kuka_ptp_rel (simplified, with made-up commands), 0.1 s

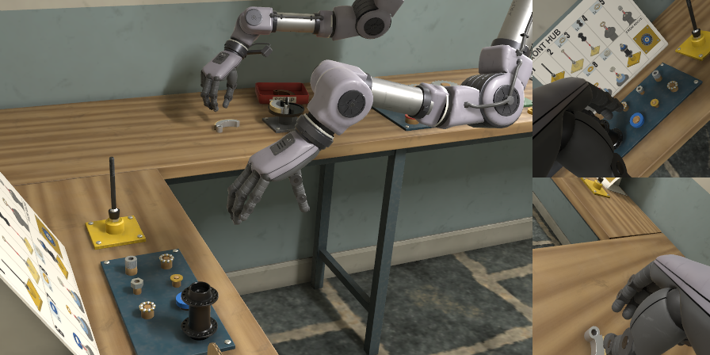R joints 15 21 76 49 -62 -47, 543 -361 854, 5 4 -100, 82 57 7, 26, tips 15 27 124, 22 68 125, 5 68 125, -11 40 66, -27 38 59. L joints 22 22 83 23 -68 -3, 593 425 960, 0 0 -100, -100 0 0, 96, tips 15 12 123, 26 -105 124, 5 -106 125, -16 -106 122, -40 -102 103. Torso joints 570. Base. Camera 859 1470 1524, -22 -88 -43, -97 22 5

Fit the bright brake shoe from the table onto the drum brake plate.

R: PTP_REL {A1 0.08, A2 -0.10, A3 -0.34, A4 0.12, A5 0.09, A6 -0.51}
R: GRIP(26.3)
